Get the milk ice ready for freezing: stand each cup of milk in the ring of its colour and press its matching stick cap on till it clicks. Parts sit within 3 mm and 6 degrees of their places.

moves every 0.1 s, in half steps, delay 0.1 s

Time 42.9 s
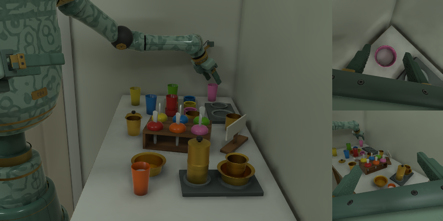C520 R445537414575508566564465431110e343568394 L558600616551580532553500415065e459548586

L502538501501500498497
L500528500
L497518501500500500497
hold
hold
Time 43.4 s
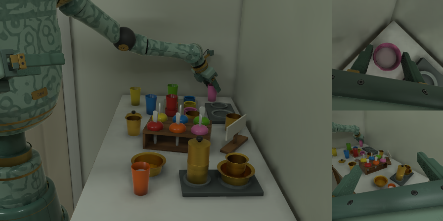C520 R445537414575508566564465431110e343568394 L558608617551580532553500415056e461549583

L498498499500500500497
L498498499
L500498500500500500497
hold
L500498500500500500497
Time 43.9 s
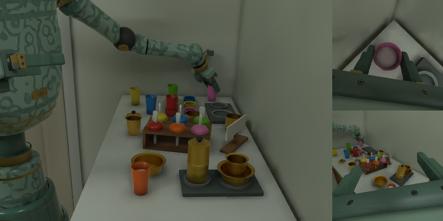C520 R445537414575508566564465431110e343568394 L558608616551580532553500415050e461549583

hold
L500498500500500500497
hold
hold
hold
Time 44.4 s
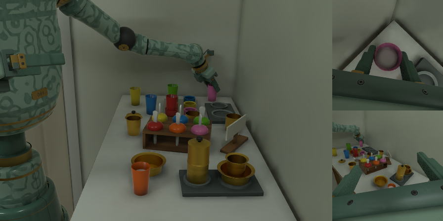C520 R445537414575508566564465431110e343568394 L558608617551580532553500415047e461549583

L497484497500502500500
L494466489e478508513
L479454466500506500500e457520522
L465456440500512500500e441526526
L454464420500516500500e435528524
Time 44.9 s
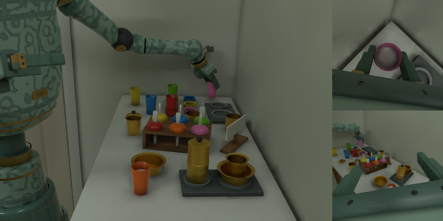C520 R445537414575508566564465431110e343568394 L557603613552580531551500414047e457551586

L449478410500518500500e438526517
L446486406500520500500e442526512
L447486404500520500500e448522506
L447486404498520499500e454520502
L447486404498520499500e460518499
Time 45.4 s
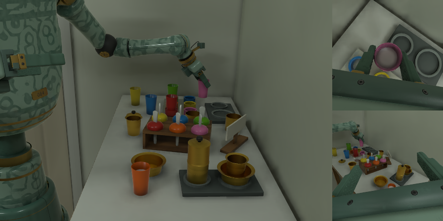C520 R445537414575508566564465431110e343568394 L543596591556580522536500407047e441558590

L448494407499518502500e465520495
L453500416499518502500e473518492
L466514438499514502500
L479524464
L491520484
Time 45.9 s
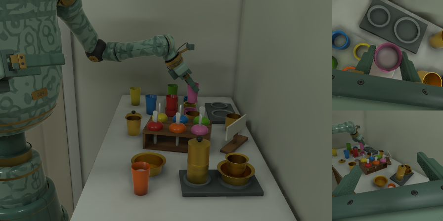C520 R445537413575508566564465431110e343568394 L531595569559580513521500402047e433562589

L496508494500502500500
hold
hold
L500510500
L500522500
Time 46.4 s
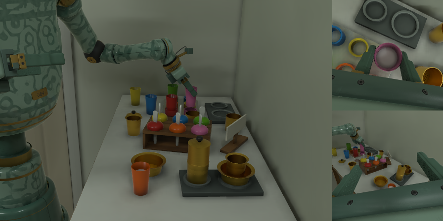C520 R445537414575508566564465431110e343568394 L530598567559580512520500402047e431563588

L498526499
L498522499498500499500
L500522500
L500520500
L501518498
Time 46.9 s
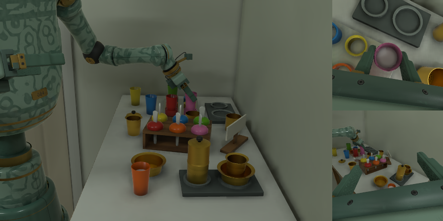C520 R445537414575508566564465431110e343568394 L530604567559580512520500402047e431564587

L500514500
L501508498
hold
hold
L500500500500500500511
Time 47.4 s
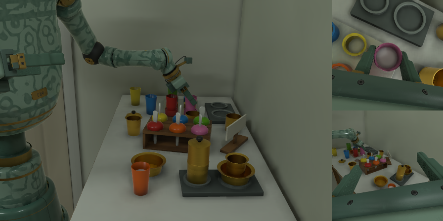C520 R445537414575508566564465431110e343568394 L530607567559580512520500402047e430564587

hold
L500500500
L498500499
L498492499
L500476500e501500498
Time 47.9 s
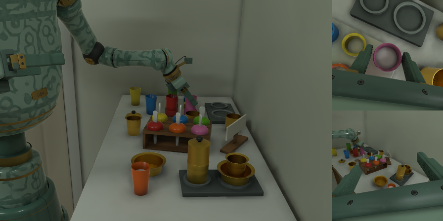C520 R445537414575508566564465431110e343568394 L530607567559580512520500402058e430564587

L500452500
L498430499
L477428504499498502510
L443450508499494502500e464496516
L414476512499490504500e434506511
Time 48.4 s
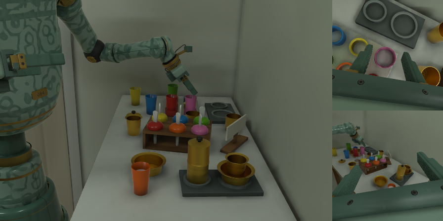C520 R445537414575508566564465431110e343568394 L528594567559580512521500402068e431562589

L401494513499490504500e419506510
L397502512500490504500e412502507
L397506512500488504500e407498503
L399508512499488504500e406492498
L403512512499490504500e407488496
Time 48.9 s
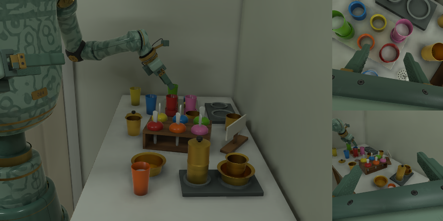C520 R445537414575508566564465431110e343568394 L504591570556582516529499404068e410562591

L426520508500494504500e426490493
L462530505501496503500
L489530502
hold
L500504500
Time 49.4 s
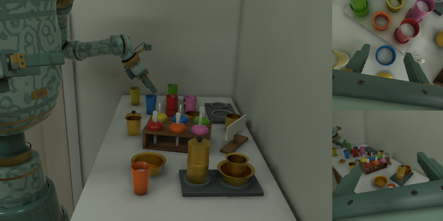C520 R445537414575508566564465431110e343568394 L489597571553583519534500406068e395561590

hold
hold
L504512500500500500497
L508526501
L506538502499500502497
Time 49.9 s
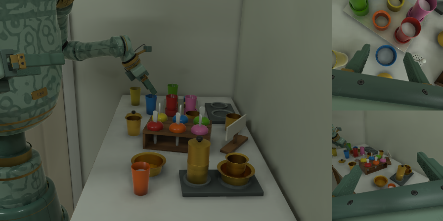C520 R445537414575508566564465431110e343568394 L490598571553583519534500406065e395561590

L504544501
L500538500500502500497
L500528500
L498516499500500500497
hold
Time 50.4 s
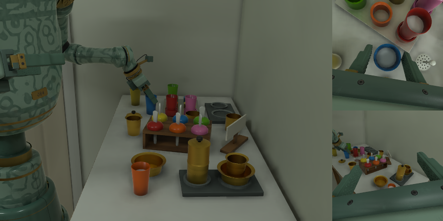C520 R445537414575508566564465431110e343568394 L491608571552583518533500406059e395561589

hold
L500498500500500500497
hold
L500500500500500500497
hold
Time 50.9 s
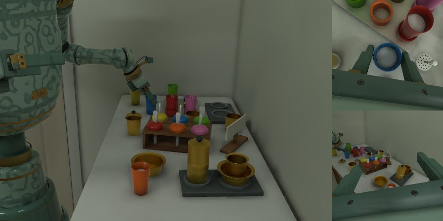C520 R445537414575508566564465431110e343568394 L491608571552583519534500406053e395562589

L500500500500500500497
Le496504494
L500500500500500500497
hold
hold
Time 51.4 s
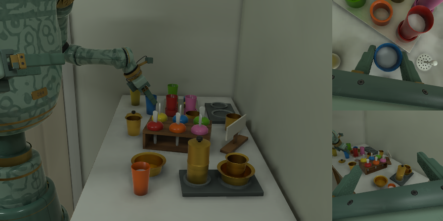C520 R445537414575508566564465431110e343568394 L491608571552583519534500406047e395562588

hold
L500482500
L501462503
L506436507
L513418509500498500500
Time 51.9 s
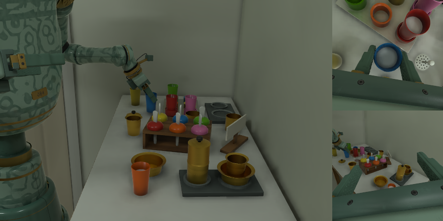C520 R445537414575508566564465431110e343568394 L491605572552583519534500406047e395561589

L527408519500496500500e541498516
L540410530500496500500e557496520
L556426545500494500500e568490524
L567442554500492500500e574484526
L575456561500490500500e574480524
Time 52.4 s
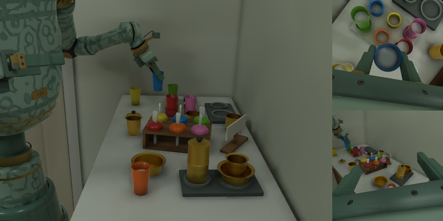C520 R445537413575508566564465431110e343568394 L499584578552583520536500407047e407559594

L576464564501490498500e571478521
L576476564501492498500e564478516
L576490564500492500500e560478510
L567524554500492500500e546490498
L551560541e526506489
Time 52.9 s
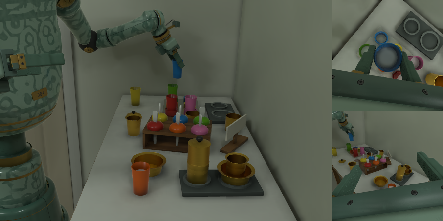C520 R445537414575508566564465431110e343568394 L519576594550583524544500410047e425554599

L530586527503496499500
L516592515
L505576504501500498500
L500552500
L498526499
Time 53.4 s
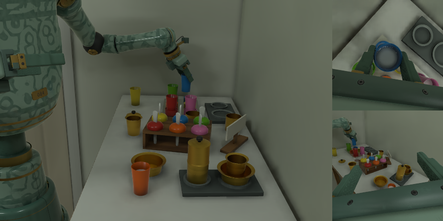C520 R445537414575508566564465431110e343568394 L527595601549583526547500412047e429556596

L498510499
hold
hold
L513504511
L526508521e524498494
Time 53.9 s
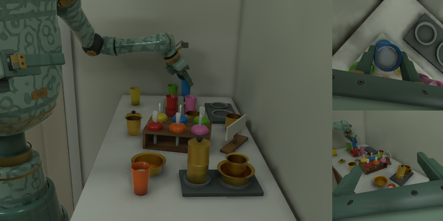C520 R445537414575508566564465431110e343568394 L527598601549583526547500411047e428557596

L526516521
L515524512
L504528506
L502526501
L500524500
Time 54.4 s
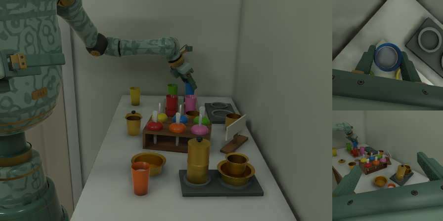C520 R445537414575508566564465431110e343568394 L532603605549583526547500411047e432557594

L499520497
L499512497
L499504497500500500500
hold
hold
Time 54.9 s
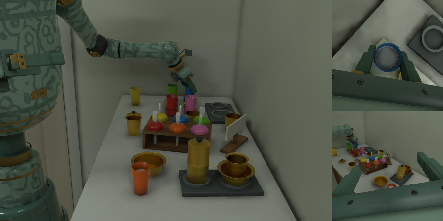C520 R445537414575508566564465431110e343568394 L532607605550583526547500412047e432558593

L499504497499500502511
hold
hold
hold
L499488502
